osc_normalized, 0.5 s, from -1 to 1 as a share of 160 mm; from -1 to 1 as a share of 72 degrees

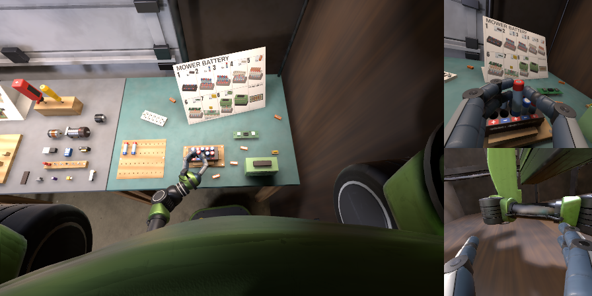R -2 -227 1275, -13 -2 99, -99 3 -13, 126, tips 0 -75 146, 12 74 147, -12 74 147. L 389 58 980, 92 -37 -8, -36 -93 11, 12, tips 0 15 144, 12 -15 146, -12 -14 146. Base. Head -7 68. Camera 85 -7 1794, 37 -4 -93, -12 -99 0

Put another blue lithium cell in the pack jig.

[0.003, 0.000, 0.000, 0.000, 0.000, 0.000, -1.00, 0.000, 0.000, 0.000, 0.000, 0.000, 0.000, 0.000, 0.000, 0.000, 0.077, -0.037, -0.081, 0.004, -0.028, 0.018, 1.00, 0.000, 0.000, 0.000, 0.000, 0.009, -0.006, 0.000, 0.000, 0.000, 0.000, 0.000, 0.000, 0.000, 0.000]
